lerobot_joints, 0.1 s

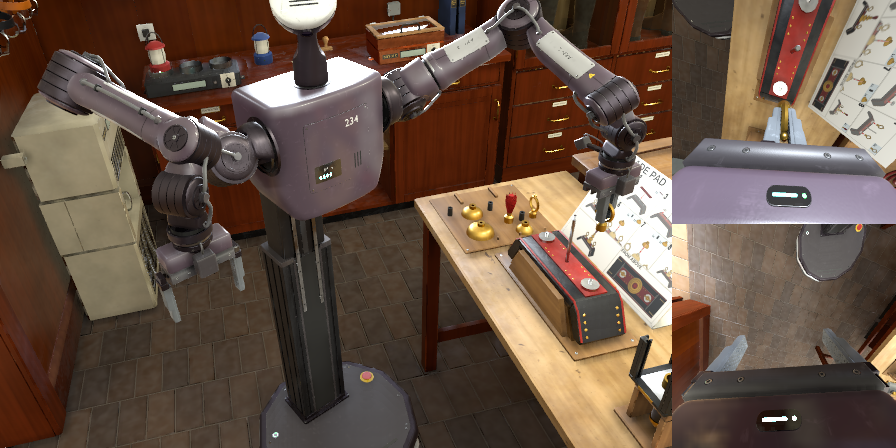R joints 29 136 -15 134 -73 42 122, 284 -394 408, 0 0 -100, 0 100 0, 110. L joints -39 129 22 88 -66 30 105, 496 442 302, 0 1 -100, 18 98 0, 9. Torso joints 834. Base. Camera 1049 -622 1061, -69 45 -57, 59 81 -7
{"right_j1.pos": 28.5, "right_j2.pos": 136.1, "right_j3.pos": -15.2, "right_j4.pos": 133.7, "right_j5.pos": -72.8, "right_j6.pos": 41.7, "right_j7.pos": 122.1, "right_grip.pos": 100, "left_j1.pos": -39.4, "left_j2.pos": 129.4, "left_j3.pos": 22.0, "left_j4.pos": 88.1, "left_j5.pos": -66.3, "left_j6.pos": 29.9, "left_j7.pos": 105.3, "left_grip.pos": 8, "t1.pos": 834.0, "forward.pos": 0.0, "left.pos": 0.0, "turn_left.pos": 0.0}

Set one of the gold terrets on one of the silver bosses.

{"right_j1.pos": 28.6, "right_j2.pos": 136.1, "right_j3.pos": -15.2, "right_j4.pos": 133.7, "right_j5.pos": -72.8, "right_j6.pos": 41.8, "right_j7.pos": 122.1, "right_grip.pos": 100, "left_j1.pos": -46.2, "left_j2.pos": 130.6, "left_j3.pos": 24.1, "left_j4.pos": 86.4, "left_j5.pos": -61.7, "left_j6.pos": 28.4, "left_j7.pos": 108.5, "left_grip.pos": 0, "t1.pos": 834.0, "forward.pos": -0.1, "left.pos": 0.1, "turn_left.pos": 0.0}
